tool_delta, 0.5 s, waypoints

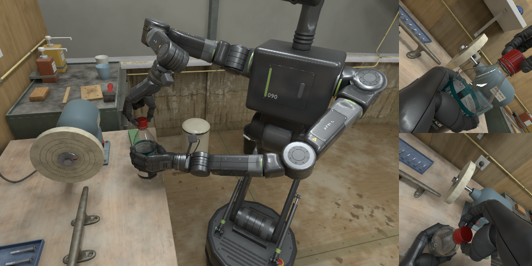R -167 411 663, 0 100 0, -99 0 -13, 23, tips 4 27 123, 25 62 125, 6 68 125, -10 43 56, -22 42 51. L -184 532 682, -71 0 70, 70 2 71, 49, tips 15 -10 124, 22 -77 125, 4 -73 125, -12 -74 122, -27 -87 108. Camera 1535, 2 56 83, 100 -4 0

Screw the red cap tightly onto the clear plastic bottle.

R500500500500500505485t525533487i497487495m499483493r500500500l500500500 L500501500500500500485t499479499i499512498m500506499r501506499l499502501
